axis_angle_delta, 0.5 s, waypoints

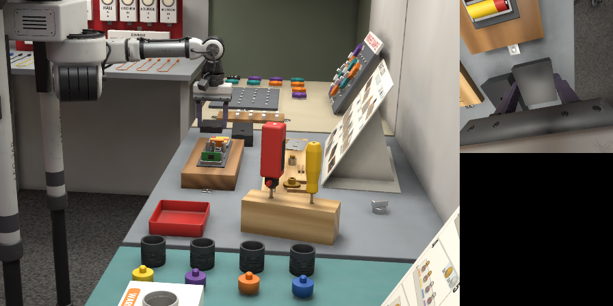R 510 414 925, 0 2 -100, -100 -1 0, 63. Base. Camera 719 -1506 1405, -8 96 -28, 100 9 2

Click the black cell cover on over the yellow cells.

position: 2.4 -10.3 2.9; rotation: -0.68 -0.19 -0.71 0.7; gripper: 5.3
base: 0.0 0.0 0.0
